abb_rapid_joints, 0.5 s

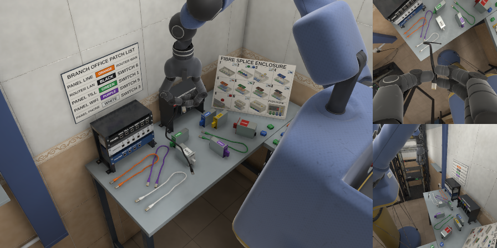R joints 133 17 -95 125 -70 38 -29, 478 76 546, -1 1 -100, -61 -79 0, 2, tips 0 -14 159, 15 8 158, -15 14 160. Torso joints 896. Base. Camera -125 637 1205, 54 -51 -67, -69 -73 1
MoveAbsJ [133.2,16.9,-94.7,125.1,-69.8,38.1,-28.7], vmax, fine, tool0;
g_MoveTo 2.0;
Set_thumb [0.0,-13.5,158.8];
Set_index [15.2,8.0,158.2];
Set_middle [-15.2,14.0,159.9];
Set_torso [895.8];
Set_base [0.0,0.0,0.0];

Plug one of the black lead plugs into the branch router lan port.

g_MoveTo 0.0;
Set_thumb [0.0,0.2,149.1];
Set_index [15.2,0.5,153.2];
Set_middle [-15.2,-0.8,152.8];
Set_base [-0.1,0.1,0.0];
